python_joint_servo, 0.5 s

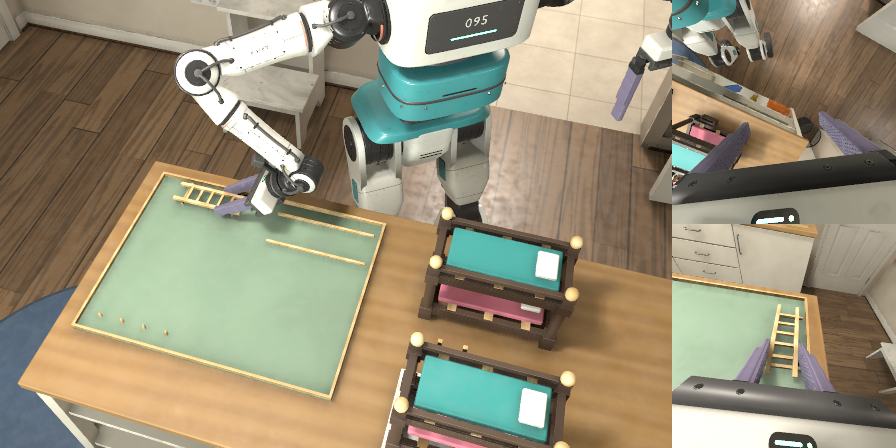R joints 48 87 -101 125 49 -103 -2, 105 -546 30, -45 -65 -61, -82 57 0, 51. L joints -22 132 38 111 129 -84 41, 380 280 333, 0 0 -100, 0 100 0, 128. Torso joints 371. Base. Camera 1118 -606 1235, -57 19 -80, 31 95 0
right.servo_j([0.842, 1.514, -1.770, 2.190, 0.855, -1.803, -0.028])
right.gripper.move(0.051)
left.servo_j([-0.379, 2.295, 0.664, 1.945, 2.248, -1.474, 0.717])
left.gripper.move(0.128)
torso.move(0.371)
base.move(0.000, 0.000, 0.000)

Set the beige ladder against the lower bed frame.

right.servo_j([0.986, 1.373, -1.592, 2.037, 1.149, -2.009, -0.023])
right.gripper.move(0.039)
left.servo_j([-0.377, 2.294, 0.663, 1.947, 2.248, -1.474, 0.718])
